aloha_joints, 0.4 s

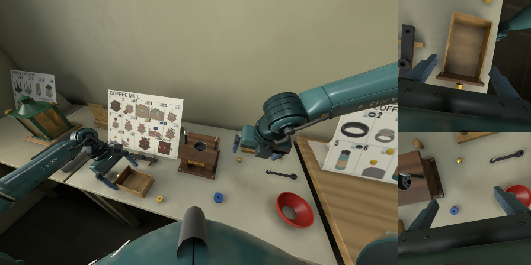R joints -44 140 45 133 -94 63 103, 388 -189 220, 33 -11 -94, -29 -96 1, 110. L joints 34 55 -39 93 -94 91 -87, 420 293 56, -15 -38 -91, -93 36 0, 104. Torso joints 417. Base. Head -2 41. Camera 113 -3 553, 75 -2 -66, -3 -100 0
[0.592, 0.959, -0.672, 1.620, -1.646, 1.589, -1.517, 0.95, -0.775, 2.447, 0.793, 2.330, -1.633, 1.101, 1.791, 1.00, 0.417, 0.000, 0.000, 0.000, -0.031, 0.719]

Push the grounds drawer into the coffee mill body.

[0.561, 0.933, -0.696, 1.570, -1.681, 1.535, -1.558, 0.95, -0.775, 2.446, 0.793, 2.330, -1.633, 1.101, 1.791, 1.00, 0.417, 0.000, 0.000, 0.000, -0.030, 0.719]
